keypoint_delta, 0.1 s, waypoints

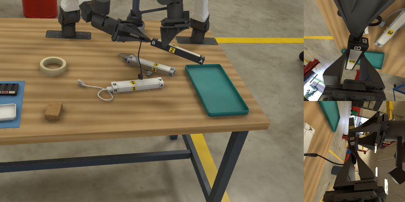R 51 629 1142, 87 6 -49, 23 -92 30, 10. L 120 637 1134, 17 92 -35, 20 32 93, 39. Camera 815, 7 62 78, 99 -12 0

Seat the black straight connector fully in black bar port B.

R500500500503492503498509498 L498500502496497490500503509
